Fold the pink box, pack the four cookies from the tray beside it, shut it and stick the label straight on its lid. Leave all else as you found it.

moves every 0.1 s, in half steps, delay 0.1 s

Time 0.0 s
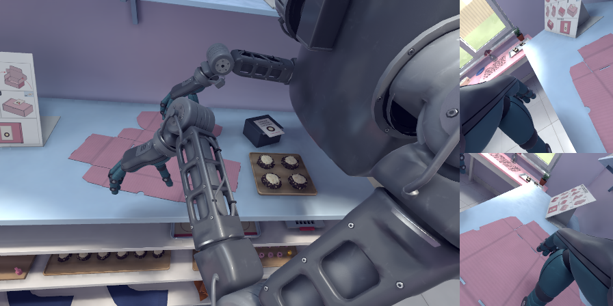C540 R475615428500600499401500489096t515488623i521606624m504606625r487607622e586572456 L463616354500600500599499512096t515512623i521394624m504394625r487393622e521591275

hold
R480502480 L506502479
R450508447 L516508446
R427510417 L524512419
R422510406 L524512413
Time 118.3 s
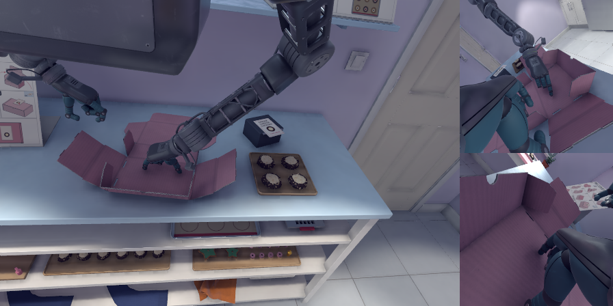C540 R461651400497596528400497500070t515487621i515601625m506544574r490540566e549541402 L408616410505600500400505503030t516484607i516422608m506456575r490460566e319523371

hold
Rt503505501
Rt500505501
Rt504505501
Rt503505502 L499502497
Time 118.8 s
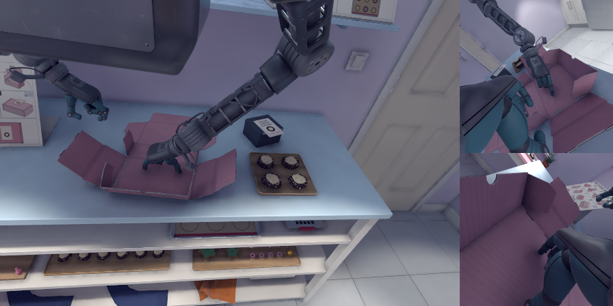C540 R461651400497596528400497500070t514487621i515601625m506544574r490540566e549541402 L408616410505600500400505503030t516484607i516422608m506456575r490460566e319523371

Rt503505502
Rt500505502
Rt504505502 L501500498
Rt504505501
Rt503505501
Rt500505501i504490503
Rt504505502 Lt500501503i499498504
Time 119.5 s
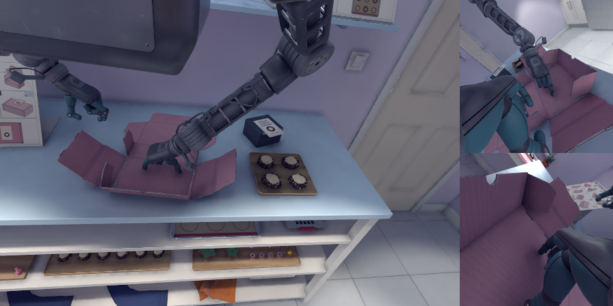C540 R461651400497596528400497500070t515487621i515601625m506544574r490540566e549541402 L408616409505600500400505503030t516484607i516422608m506456575r490460566e318523371

Lt502508512i499490513
Rt503505501 Lt501517516i499480516
Rt502505501 Lt500524512i500478510
Rt504504501 Lt499520505i501488504
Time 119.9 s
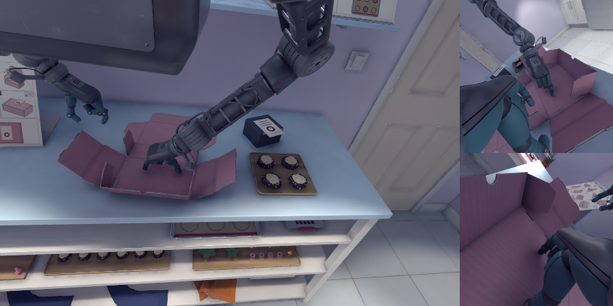C540 R461651401497596528400497500070t515487621i516601625m506544574r490540566e549541402 L408616409505600500400505503051t517496621i514405623m506456575r490460566e318523371

Lt499510501i501493500
Rt503505502i504491502 Lt498504499
Rt502505502
Rt499505502i503491502
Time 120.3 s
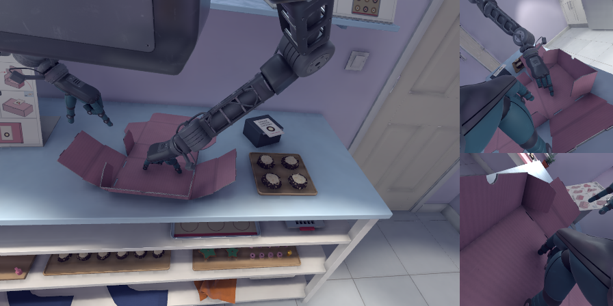C540 R461651401497596528400496500070t515487621i516601625m506544574r490540566e549541402 L408616409505600500400505503070t516511623i515396624m506456575r490460566e318523371

Rt504504501 L504502501t500499500i500501500
L515506512t500498501
Rt504505501i504490502 L528510523499500502500t500496502i500502501
Rt504505502 L534510530
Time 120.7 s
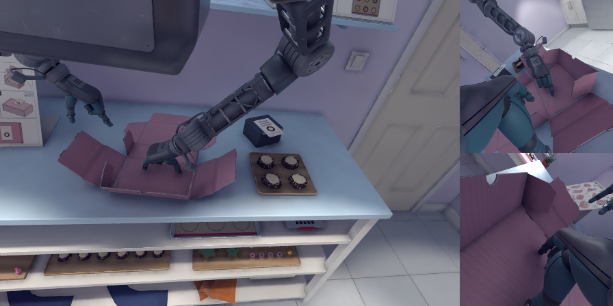C540 R461651400497596528400497500070t515487621i515601625m506544574r490540566e549541402 L410617411505600500400505503067t515510623i515401626m506456575r490460566e320526373

L534510530501500503500t500496501i499500500
Rt503505502 L532512527501500503500t500486502i500511502m500500498r500500498
Rt501505502 L535512526500500504500t500496500i500504500m500500499r500500499
Rt504505502 L534512528r500500501
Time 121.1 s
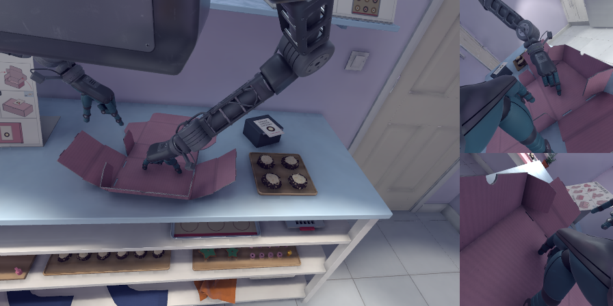C540 R461651401497596528400497500070t515487621i515601625m506544574r490540566e549541402 L417619417503600500400503503056t515502625i515406627m506456574r490460565e326532378

L532512527i500498499m500500501r500500501
Rt502505501 L531512527499500502500i500502499
Rt504505501 L528514523t500494500i500504500
L523518519501500503500t500497500i500504500
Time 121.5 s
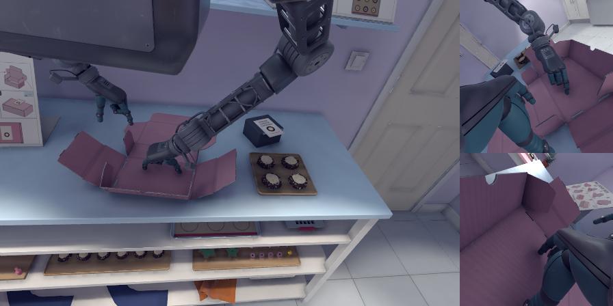C540 R461651401497596528400497500071t515487622i516601625m506544574r490540566e549541403 L423622423501600500400501503056t515502625i515407626m506456574r490460566e332538383

Ri503490503 L517522513t500492500i500505500
Rt503505502 L514524509t500498500
L511526506t500493500i500504500
Rt502505501 L507530505t500499499i500504500
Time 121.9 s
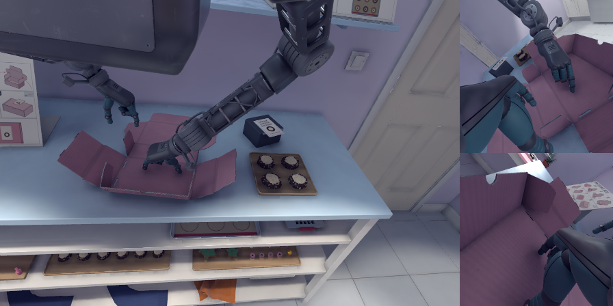C540 R461651401497596528400497500070t515487622i516601625m506544574r490540566e549541403 L427626426500600500400500503047t515496625i515412625m506456574r490460566e336541385

L504530501t500493499i500505500
Rt504505501 L503532499t500498500i500504500
L501532498t500496500i500505500
Rt504505502 L500534500t500496500i500504500
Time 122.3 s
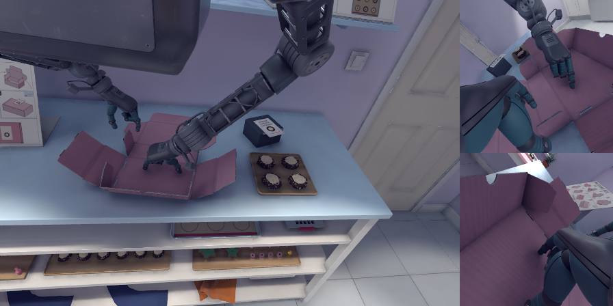C540 R461651401497596528400497500070t515487621i515601625m506544574r490540566e549541402 L428632426500600500400500503039t515491625i515417626m506456574r490460566e339544385

Rt503505501 L498532499t500497500i500505500
Rt502505501 L501532498t500497500i500504500
Rt504504501 L501528498t500496500
L499518497
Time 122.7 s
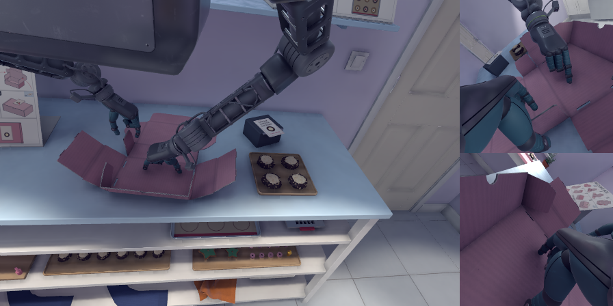C540 R461651401497596528400497500070t515487621i515601625m506544574r490540566e549541402 L428639426500600500400500503032t515487625i515423626m506456574r490460566e341547385

Rt503504502 Lt500499500i500503500
Rt500505502 Lt500492499i500510499m500500498r500500498
Rt504504502i503491502 L500500500t500499500i500501500m500501500r501500500
Lt500499500i500497500m500500501r500500501
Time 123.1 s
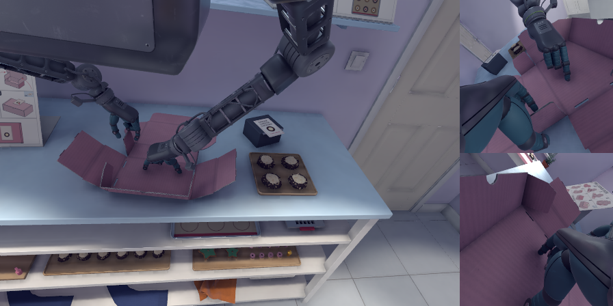C540 R461651400497596528400497500070t514487621i515601625m506544574r490540566e549541402 L428640426500600500400500503024t515481624i515429625m506456573r490460565e342547384

Rt504504501 Lm500500501r500500501
Rt502505501
Rt505505501 L500500500
Rt504505501i503490502
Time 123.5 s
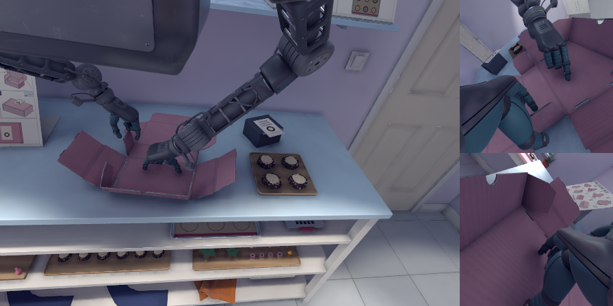C540 R461651401497596528400497500070t515487621i515601625m506544574r490540566e549541402 L428640426500600500400500503027t515482624i515424625m506457574r490460566e342547385

Rt502505501
Rt500505502
Rt504504502
hold
hold
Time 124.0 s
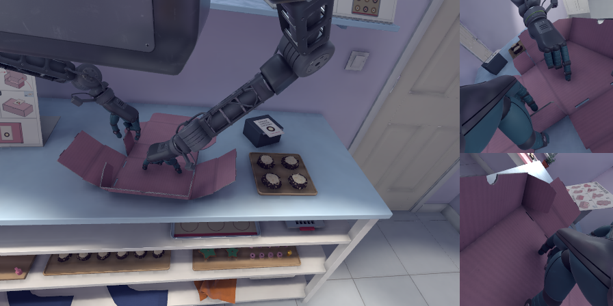C540 R461651400497596528400497500070t514487621i515601625m506544574r490540566e549541402 L428640426500600500400500503027t515482624i515424625m506457574r490460566e342547385

Rt503505501
Rt499505501
Rt504505501
Rt503505502
Rt503505502 Lt500494500i500505500
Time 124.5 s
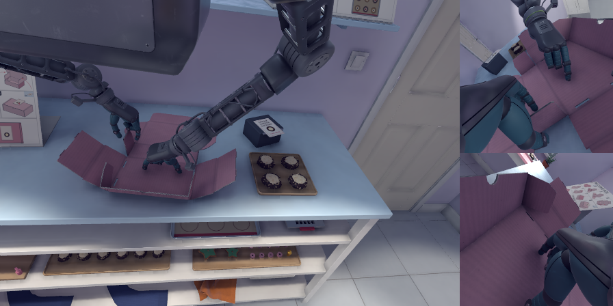C540 R461651400497596528400496500070t514487621i515601625m506544574r490540566e549541402 L428640426500600500400500503027t515482624i515424625m506457574r490460566e342547385

Rt505504502
Rt504504502 Li500505500
Lt500496500i500505500
Rt500505501i504490503 Lt500496500i500505500
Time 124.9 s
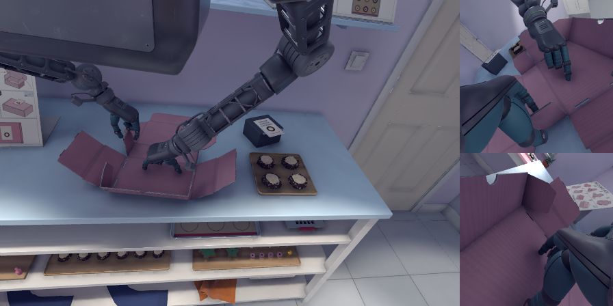C540 R461651400497596528400497500070t515487622i515601625m506544574r490540566e549541403 L428640426500600500400500503019t515477624i516429625m506457574r490460566e342547385

Rt501505501 Lt500496500i500505500
Rt504505501 Lt500496500i500505500
Rt501505501 Lt500496500i500505500
Rt504504501 Lt500496500i500505500
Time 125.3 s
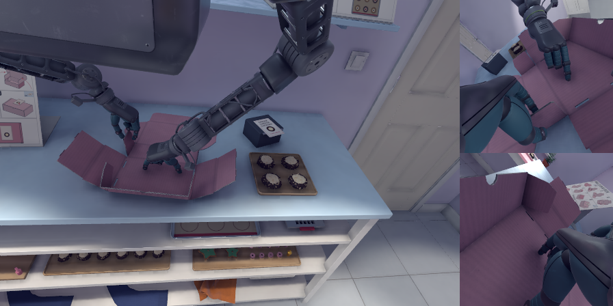C540 R461651400498596528400497500070t515487622i515601625m506544574r490540566e549541403 L428640426500600500400500503011t515472624i516435626m506457574r490460566e342547385

Rt501505501 Lt500496500i500506500
Rt504504501 Lt500496500i500506500
Rt500505501 Lt500495500i501506500
Rt504504501 Lt500495500i501506500
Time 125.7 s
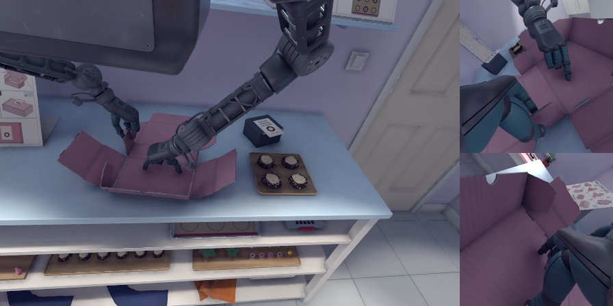C540 R461651401497596528400497500070t515487621i515601625m506544574r490540566e549541403 L428640426500600500400500503003t515467624i516442626m506457574r490460566e342547385

Rt503504501 Lt500495500i501506500
Rt500505501 Lt499495500i500505500
Rt504504502 Lt499495500i500504499
Rt504504502 Lt500496498i501506498
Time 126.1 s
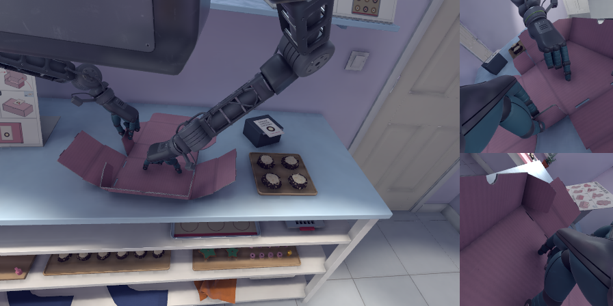C540 R461651401497596528400496500070t514488621i515601625m506544574r490540566e549541402 L428640426500600500400500503000t515463625i516447626m506457574r490460566e342547385

Lt501488495i502514495m500500498r500500498
Rt503505501 Lt502480491i504522490m500500497r500500497
Rt502505501i503491502 Lt503478490i505523489m500500497r500500497
Rt504504501 L503498499t503478491m500500497r500500497
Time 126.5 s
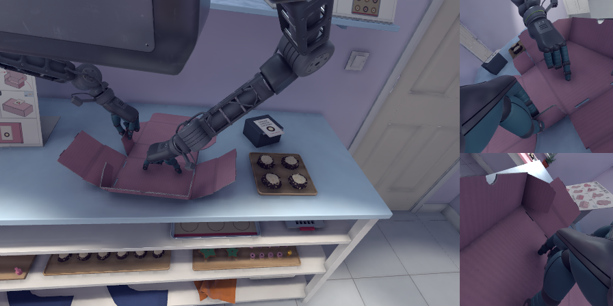C540 R461651401497596528400497500070t515487621i515601625m506544574r490540566e549541402 L428640426500600500400500503000t515461624i517449625m506457572r490460564e342547385

L506494496502500501500m500500497r500500497
Rt503504501 L508490490504500501500m500500497r500500497
Rt502504501 L505484481506500500500i504522490m500500497r500500497
Rt500505501 L502482473506500500500
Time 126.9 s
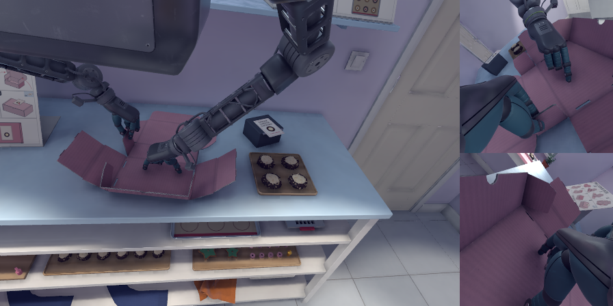C540 R461651401497596528400497500070t515488621i515601625m506544574r490540566e549541402 L429639425500600502400500502000t515461624i517449625m506456568r490460560e341547384

Rt504504502 L499482468508500501500m500500497r500499497
Rt503504502 L500486466508500501500
Rt505504502 L500488461507500498500i504523489m500500497
L500490461507500498500m500499498r500499499
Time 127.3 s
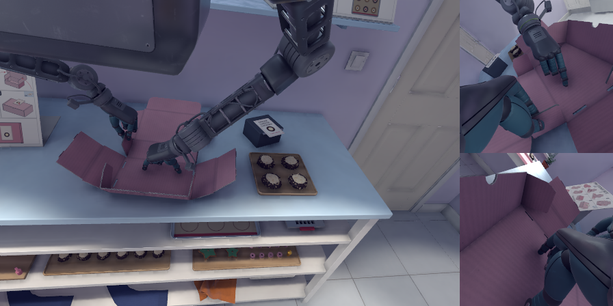C540 R461651400496596528400496499070t514488622i516602625m506544574r490540566e549541402 L429637420500600508400499502000t515461624i517448626m506456565r490459557e337545379

Rt503504501 L500494460506500500500
Rt504504501i501490502 L501498458506500500500
L502504456506500500500m500499499r500499499
Rt502504501 L500508455506500500500e490500475
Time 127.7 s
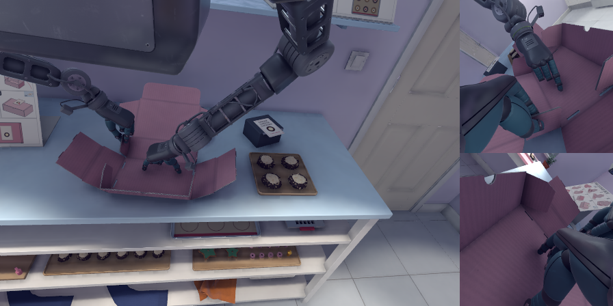C540 R461651400497596527400497499070t515488622i517602625m506544574r490540566e549541402 L429635414500599514400500502000t515461624i517449626m506455563r490458556e334545374

Rt504504501 L498512454506500500500
Rt503504501i500489502 L497518456506500500500
Rt502504501 L498524454504502501500
Rt500504501 L498526461506502502500
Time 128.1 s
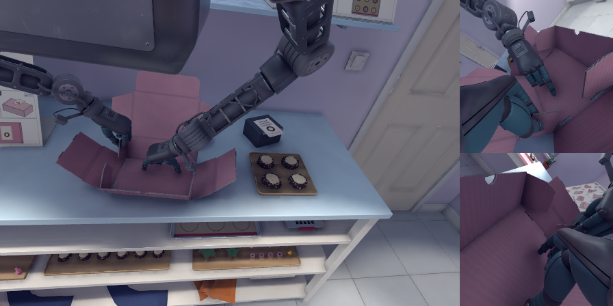C540 R461651400496596527400496499070t514488621i516602625m506544574r490540566e549541402 L429637407501598520400500502000t514461624i517449626m506455563r490457556e333546368

Rt504504502 L499530463506500500500e505518457
L499530470504500500500e508520456
Rt505504502 L496528482502500501500e509518469
L496520494e508510486
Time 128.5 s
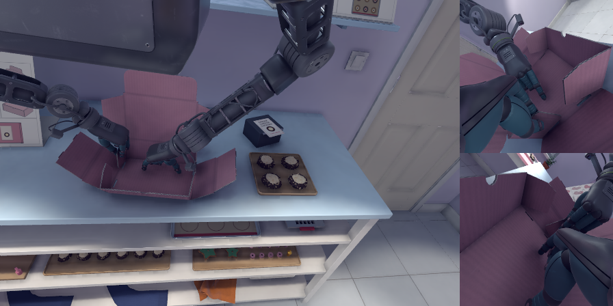C540 R460651400496596527400497499070t513488622i515601625m506544574r490540566e549541402 L429641401501597524400501502000t515461624i517449626m506455563r490457556e334549361

Rt503504501 L496514499
Rt506504501
Rt505504501
Rt503505501
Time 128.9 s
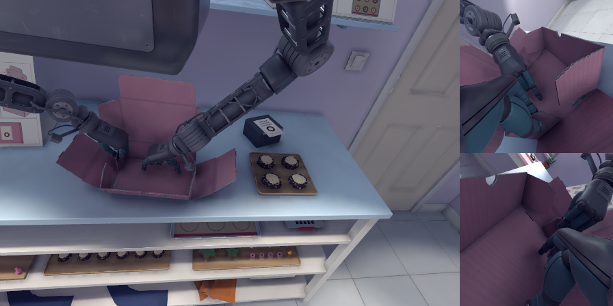C540 R461651400496596527400497499070t513487621i515601625m506544574r490540566e549541403 L429642401501597525400501502000t515461624i517449625m506455562r490457556e334549360

Rt506504502
Rt504504502
Rt506504502
Rt505504501
Rt504505501
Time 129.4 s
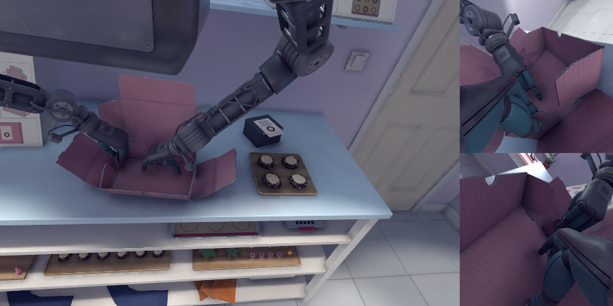C540 R460651400497596527400497499070t513487622i515601625m506544574r490540566e549541403 L429642401501597525400501502000t515461624i517449625m506455562r490457556e334549360

Rt505504501
Rt503505501
Rt506504502
Rt505505502i502490503
Rt503505502
Rt506504501
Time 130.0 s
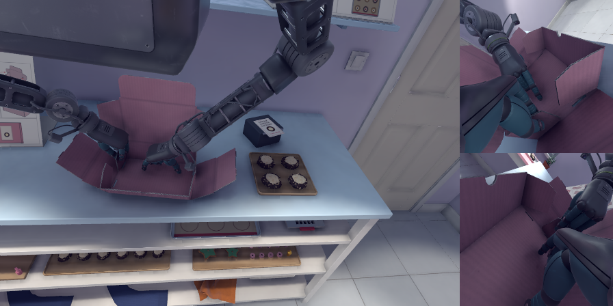C540 R461651400497596527400497499070t514488622i515601625m506544574r490540566e549541403 L429642401501597524400501502000t515461624i517449625m506455562r490457556e334549360

Rt505504501i502490502
Rt504504501
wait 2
Rt506504501 Lt504478491
Rt505504501
Rt503505501
Rt505504501
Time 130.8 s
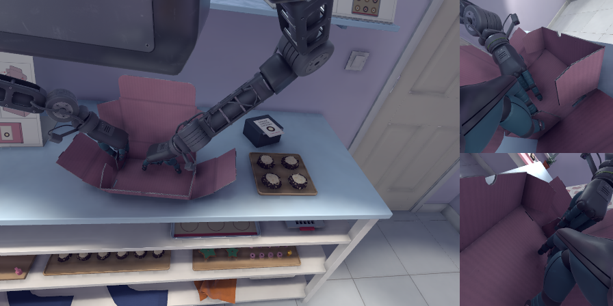C540 R461651400497596527400497499070t514487621i516601625m506544574r490540566e549541403 L429642401501597525400501502000t516461624i517449625m506455562r490457556e334549360

Rt504504501
hold
Rt505504502
hold
Rt503504501i501490502
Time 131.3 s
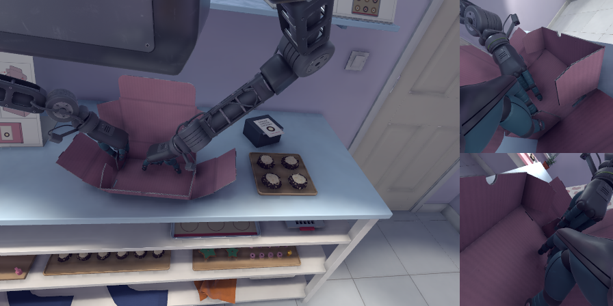C540 R461651400496596527400496499070t514488622i516601625m506544574r490540566e549541402 L429642401501597524400501502000t516461624i517449625m506455562r490457556e334549360

Rt505504501
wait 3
Rt503504502
Rt504504501
Rt501504501
Rt506504501
Rt504504501
Rt506504502
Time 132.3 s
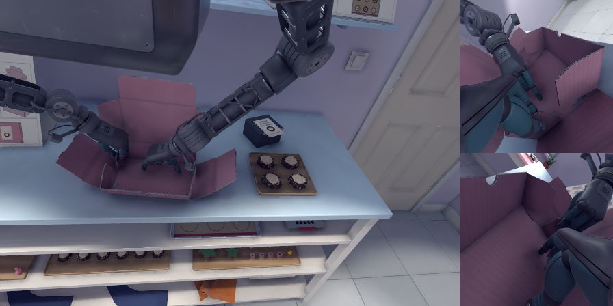C540 R461651400496596527400497499070t513488621i515602625m506544574r490540566e549541402 L429642401501597524400501502000t516461624i517449625m506455562r490457556e334549360

Rt505504502
Rt501504501
Rt500500501i500504499
Rt496501501m500500501
Rt498501501i502504499m499501513r500499506
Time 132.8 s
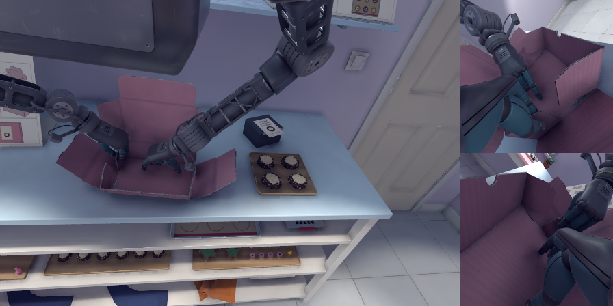C540 R461652400498596527400498500071t512487622i514603624m506544574r490540566e548541403 L429642401501597524400501502000t516461624i517449625m506455562r490457556e334549360

Rt503500501m498512534r499503528
Rm498542547r498531552
Ri507500501m499555536r498559548
Ri506500501m499545516r499557526
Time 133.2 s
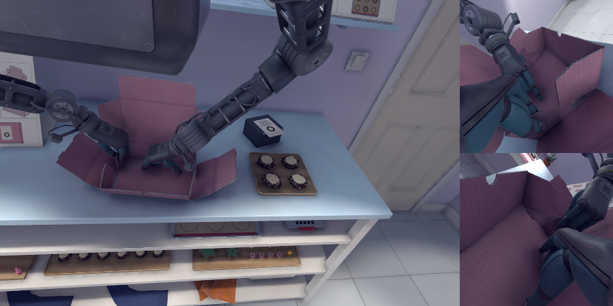C540 R461652400498596528400498500089t512488623i515606623m504579623r488567618e548541403 L429642401501597524400501502000t516461624i517449625m506455562r490457556e334549360

Rt504500501i506500501m500522502r499538504
Rt503500500m501520500r500517498
Rt503500500i504500500m501519499
R507510498498500499500t504501501i505500500m502519499
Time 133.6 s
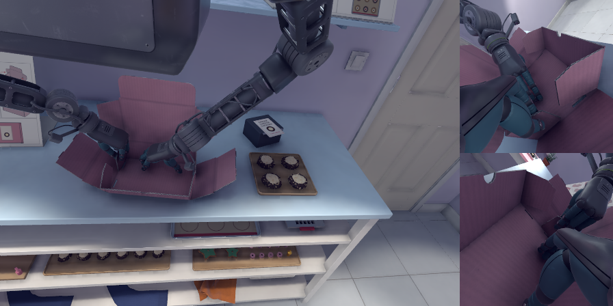C540 R461651400498596528400498501096t513487622i519605624m504604624r488606622e548541403 L429642401501597524400501502000t516461624i517449625m506455562r490457556e334549360

R513472494492508503500m501512499e535490487
R520428486486518510500t505501501i505501500m500499501
R527402478485534516500t501500500i501503499m499493501
R527404474489546517500t499500500i499503499m499492501
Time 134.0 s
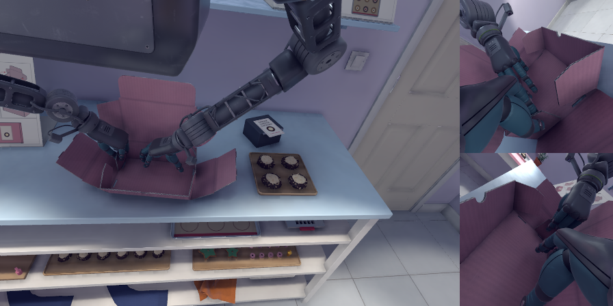C540 R464640398496598521401493514096t517488623i523604625m504610625r488607622e559536399 L429642401501597525400501502000t516461624i517449625m506455562r490457556e334549360

R529426462493558519500t498500500i498501500e577502416
R527444463497562518500
R527458461501564520500t499500500i499501500
R527462461504564518500e531526413
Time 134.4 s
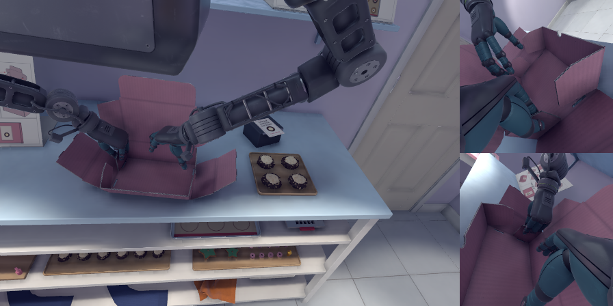C540 R469627391493598520417483552096t516488623i522606624m504606625r488607622e572538382 L429642401501597525400501502000t516461624i517449625m506455562r490457556e334549360

R528470459507564522500e516528423
R525476462510562525500e505530429
R526486459515560527500e494536431
R526492459517558528500e483540436
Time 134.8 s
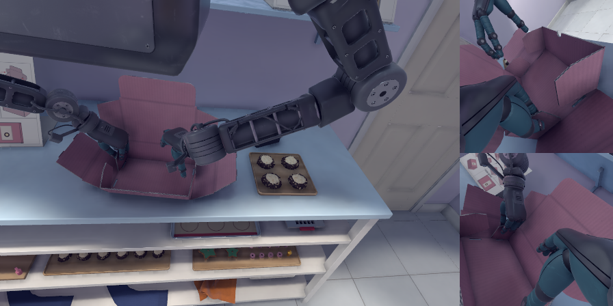C540 R475622384488595530450468581096t515488623i521604625m504606625r488607622e574544367 L429642401501597525400501502000t515461624i517449625m506455562r490457556e334549360

R524500458521556529500e471546440
R524508460525556531500e462550443
R524518458527554531500e451554443
R522530459525552529500e442554444
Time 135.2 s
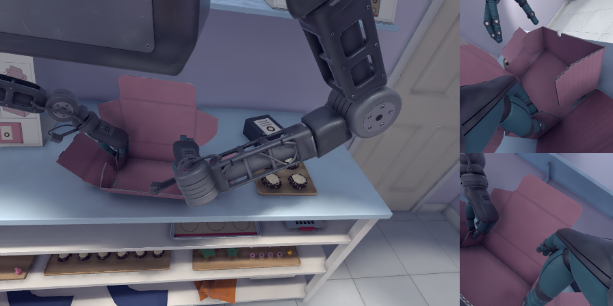C540 R480623376484586549493449586096t515488623i521604625m504606625r488607622e567553355 L429642401501597525400501502000t515461624i517449625m506455562r490457556e334549360

R516558468519540522500e435552452
R509580482511526515500e435544467
R507558505495512507500
R505518521482502502500
